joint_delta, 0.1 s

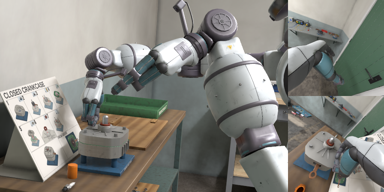R joints 110 27 -83 79 108 -66 -46, 790 32 983, 0 -1 -100, -3 100 -1, 0, tips 24 44 132, 27 69 136, 8 54 90. L joints 37 56 33 139 25 -115 108, 531 589 1232, 79 5 -61, 9 -100 4, 68, tips 21 2 153, 21 -118 155, 9 -54 93. Torso joints 440. Base. Camera 272 1553 1380, 21 -96 -17, -97 -23 7

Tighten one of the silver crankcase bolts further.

R497503503503502502499500t502515493i503485490m500500496 L500500501501500499500499t500499500i500500500m500500500 B500500500
